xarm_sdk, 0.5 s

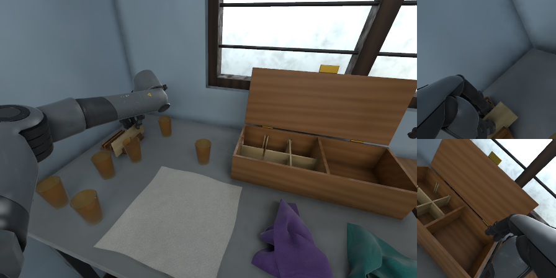R 529 -320 227, -1 0 -100, 99 17 -1, 96, tips 17 -13 122, 29 106 123, 6 107 125, -18 107 121. L 667 501 62, -1 6 -100, -11 -99 -6, 0, tips 17 -38 122, 24 -55 124, 6 -53 124, -13 -51 121. Base. Head 17 34. Camera 135 26 439, 79 24 -56, 30 -96 0
right.set_servo_cartesian([528.9, -319.9, 227.2, -179.5, -0.2, 99.8])
right.set_gripper_position(850)
right.move_thumb(16.8, -12.7, 121.9)
right.move_index(29.1, 106.0, 123.5)
right.move_middle(5.6, 107.0, 124.6)
right.move_ring(-18.0, 106.8, 121.1)
left.set_servo_cartesian([667.1, 501.0, 62.4, -176.6, 0.9, -6.3])
left.set_gripper_position(0)
left.move_thumb(17.0, -38.4, 122.3)
left.move_index(24.2, -54.7, 124.4)
left.move_middle(5.6, -53.2, 123.7)
left.move_ring(-12.9, -51.1, 121.0)
base.move(0.0, 0.0, 0.0)
head.move(17.2, 34.4)

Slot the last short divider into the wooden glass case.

right.set_servo_cartesian([528.8, -320.0, 227.2, -179.5, -0.2, 99.8])
left.set_servo_cartesian([667.5, 501.2, 67.7, -176.6, 0.9, -6.3])
left.move_thumb(20.0, -61.1, 111.8)
left.move_index(23.2, -38.6, 117.5)
left.move_middle(5.6, -46.2, 120.9)
left.move_ring(-13.0, -46.9, 119.2)
